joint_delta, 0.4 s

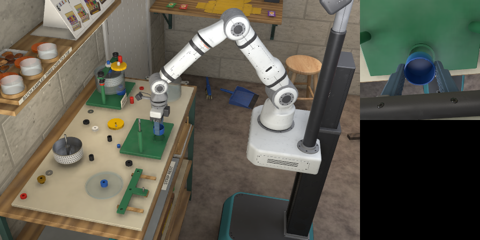R joints -22 31 103 0 45 23, 553 199 88, 1 0 -100, -1 -100 0, 47. Torso joints 530. Base. Camera 189 1536 1166, 16 -79 -60, -98 -21 1

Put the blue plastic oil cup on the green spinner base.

R501510503500488499494
